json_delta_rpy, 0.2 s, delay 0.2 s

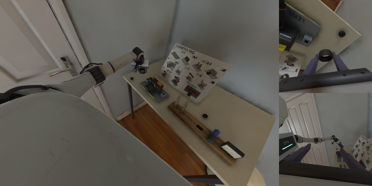R 435 -165 1195, 2 100 -7, 94 -5 -34, 128. L 702 462 878, 50 22 -84, -40 92 0, 58. Base. Head 38 48. Camera 132 49 1361, 53 41 -74, 62 -79 0

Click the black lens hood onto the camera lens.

{"left": {"position": {"x": -28.9, "y": -2.4, "z": 7.4}, "rotation": {"roll": -5.2, "pitch": 3.4, "yaw": 9.0}, "grip": 0.37}}
